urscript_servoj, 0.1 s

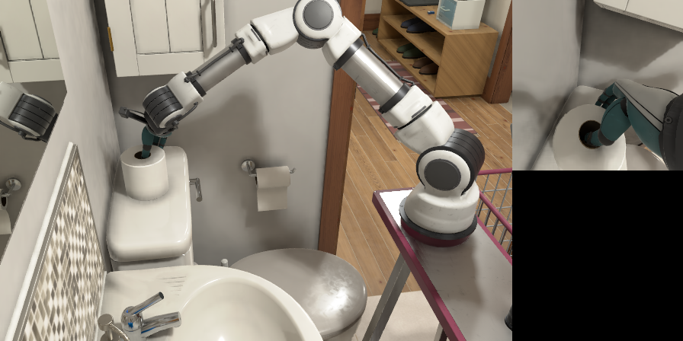R joints 42 48 45 87 97 -67 -41, 945 -377 952, 32 -5 -94, -16 -99 0, 57, tips 16 10 124, 21 83 125, 4 83 125, -12 82 122. Camera 825 758 1634, -12 -82 -55, -99 14 0
servoj([0.7253, 0.8428, 0.7868, 1.5156, 1.6951, -1.1738, -0.7137])
rq_move(103)
set_thumb([0.016, 0.010, 0.124])
set_index([0.021, 0.083, 0.125])
set_middle([0.004, 0.083, 0.125])
set_ring([-0.012, 0.082, 0.122])

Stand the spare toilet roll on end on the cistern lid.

rq_move(99)
set_middle([0.004, 0.084, 0.125])
set_ring([-0.012, 0.084, 0.122])
